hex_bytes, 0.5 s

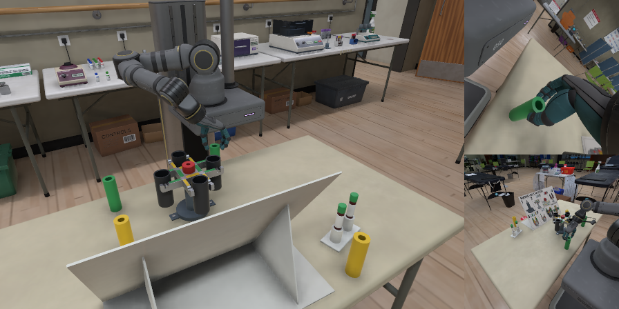R -60 441 832, 0 100 1, 98 0 21, 33, tips 13 16 105, 17 60 106, 4 62 105. Base. Camera 542, -1 49 87, 100 1 0

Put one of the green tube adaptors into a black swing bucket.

802807804800800800D8A8018267F78017CE7FA7FF7D6802800800800
